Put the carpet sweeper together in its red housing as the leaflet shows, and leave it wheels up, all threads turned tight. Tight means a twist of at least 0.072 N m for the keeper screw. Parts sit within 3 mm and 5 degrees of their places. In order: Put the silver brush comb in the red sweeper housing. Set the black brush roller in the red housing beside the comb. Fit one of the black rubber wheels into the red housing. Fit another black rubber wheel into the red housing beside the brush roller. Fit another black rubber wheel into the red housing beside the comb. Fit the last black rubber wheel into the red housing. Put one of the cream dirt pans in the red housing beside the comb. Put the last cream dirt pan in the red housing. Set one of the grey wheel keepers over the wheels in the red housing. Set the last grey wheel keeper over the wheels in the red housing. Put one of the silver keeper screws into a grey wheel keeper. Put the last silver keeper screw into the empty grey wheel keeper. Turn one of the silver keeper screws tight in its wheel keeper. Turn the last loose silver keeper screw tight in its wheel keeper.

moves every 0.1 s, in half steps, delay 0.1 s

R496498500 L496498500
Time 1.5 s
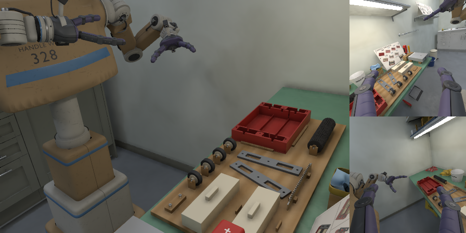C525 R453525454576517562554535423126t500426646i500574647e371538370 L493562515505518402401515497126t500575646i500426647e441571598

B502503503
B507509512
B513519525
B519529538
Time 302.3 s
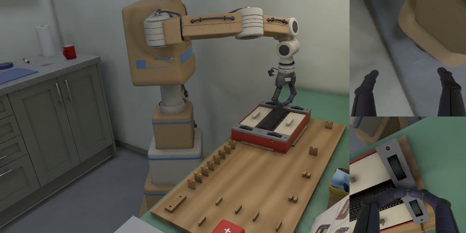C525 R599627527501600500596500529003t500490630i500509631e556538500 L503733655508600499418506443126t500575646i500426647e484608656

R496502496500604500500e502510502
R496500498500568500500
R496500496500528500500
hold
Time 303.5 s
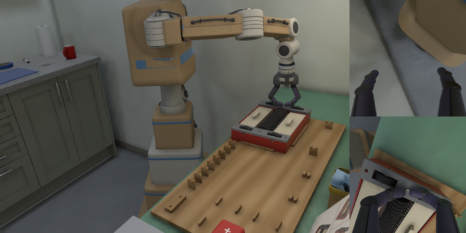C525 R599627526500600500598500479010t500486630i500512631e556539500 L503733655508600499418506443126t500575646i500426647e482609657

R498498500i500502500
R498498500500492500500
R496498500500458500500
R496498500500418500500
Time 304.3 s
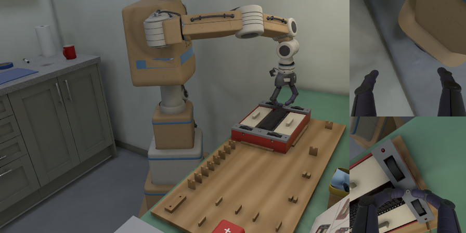C525 R599627527500600500585500553013t500485629i500515630e556536501 L503733655508600499418506443126t500575646i500426647e483609657

R498500496500388500500
R496500496502392500500e498488500
R496500498502390500500t500498502e500500496
R498500498500392500500
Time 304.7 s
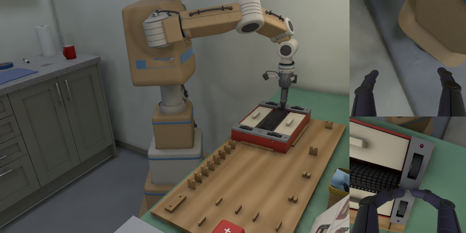C525 R599627526500600500523500597012t500486629i500515630e556532501 L503733655508600499418506443126t500575646i500426647e483608657

R498498500500390500500e502500506
R498498500500390500500e500504504
R498498498500392500500t500499500e502504500
R498498498500390500500e502504502
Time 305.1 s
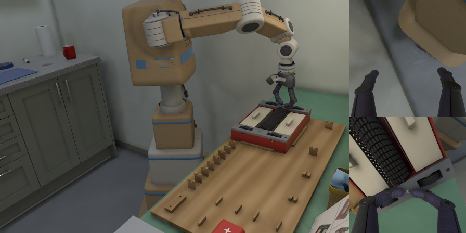C525 R599627526500600500448500586013t500485630i500515630e556532502 L503733655508600499418506443126t500575646i500426647e482609657

R498498498500392500500e502502502
R498498498500392500500t500501500
R496498500500390500500e500504502
R496498500500390500500
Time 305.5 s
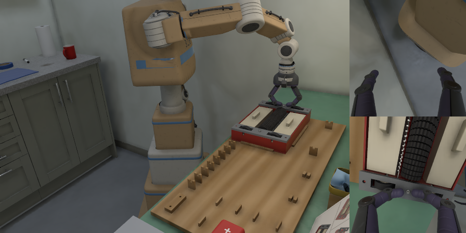C525 R599627526500600500403500525013t500485630i500515630e556532502 L503733655508600499418506443126t500575646i500426647e482609657

R498498498500390500500e502504500
R498498498500392500500t500499500e500502500 Le506498498
R498498498500392500500e502506500
R498498498500392500500
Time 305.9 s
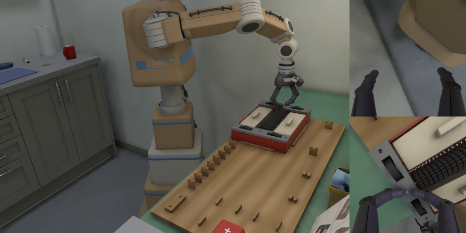C525 R599627526500600500413500450013t500485630i500515630e556532502 L503733655508600499418506443126t500575646i500426647e482609657

R496500498500390500500e502504500
R498500496500388500500
R498500496502392500500i500502502e500508496
R498500498502390500500i500502502
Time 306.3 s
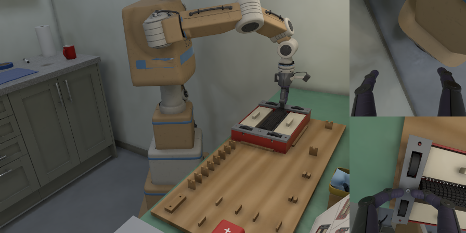C525 R599627526500600499473499404013t500484630i500514630e556532502 L503733655508600499418506443126t500575646i500426647e483609657

R498498498502390500500i500501501e502502498
R496498500500398498500
R498498498500434498500
R498498498500474500500
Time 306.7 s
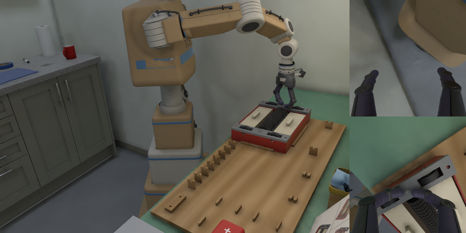C525 R599627526500600500547500412014t500484630i500515631e556530502 L503733655508600499418506443126t500575646i500426647e482609657

hold
hold
Rt500505500i500495500
hold
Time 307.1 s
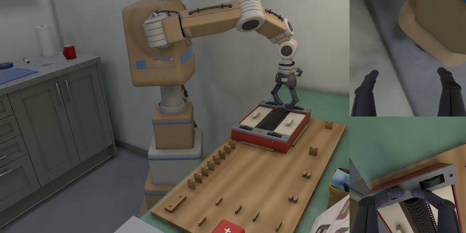C525 R599627526500600500549500413013t500485630i500514631e556530502 L503733655508600499418506443126t500575646i500426647e482609657

Ri500495500
Rt500503500i500495500
Rt500498500i500499500
Rt500501498i500495497
R498498500500502500500
R498498500500516500500t500503499i500494497
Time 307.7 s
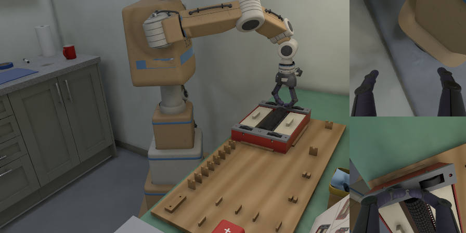C525 R599627526500600500548500412004t500489629i500509630e556531502 L503733655508600499418506443126t500575646i500426647e482609657

R496498500500532500500i500495498
R496498500500542500500
R496498500500542500500t500503499i500494497
R498498500500542500500i500493496
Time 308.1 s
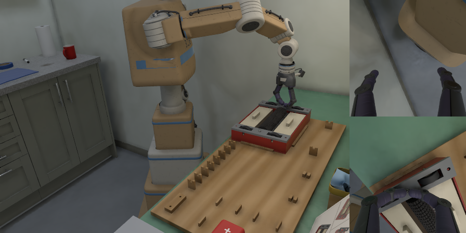C525 R599627526500600500528500404003t500489629i500509630e556532502 L503733655508600499418506443126t500575646i500426647e482609657

R496498500500542500500t500504498i500492496
R496498500500542498500i500491495
R496498500500542498500t500505497i500490495
R496500500500542500500t500506497
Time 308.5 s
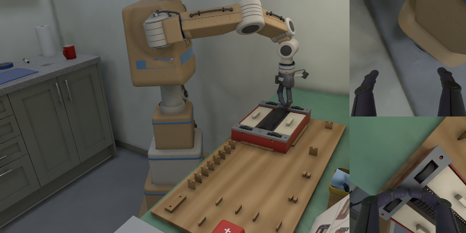C525 R599627526500600500494500400003t500489629i500509630e556533501 L503733655508600499418506443126t500575646i500426647e482609657

R498500500500542500500t500506496i500489494
R498500500500542500500t500507496i500488493
R498500498500542500500
R498500498500544500500t500508495i500486492
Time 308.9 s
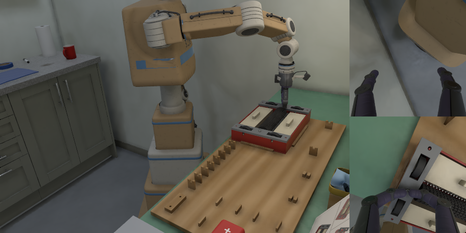C525 R599627526500600500465500406003t500490629i500509630e556535501 L503733655508600499418506443126t500575646i500426647e482609657

R498500500500544500500
R498500500500542500500t500509494i500485491
R498500500500542500500
R498500500502542498500t500510494i500484490
